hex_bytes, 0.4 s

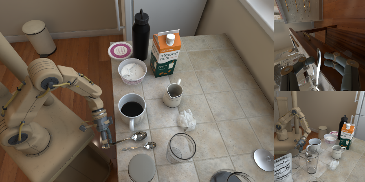R -106 689 178, 28 57 -77, -9 82 57, 20, tips 0 -18 108, 10 17 109, -10 17 109. Camera 680, 1 84 54, 100 -1 0

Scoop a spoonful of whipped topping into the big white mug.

8057F9808800800800E2C8008578008007BA8018007C680E
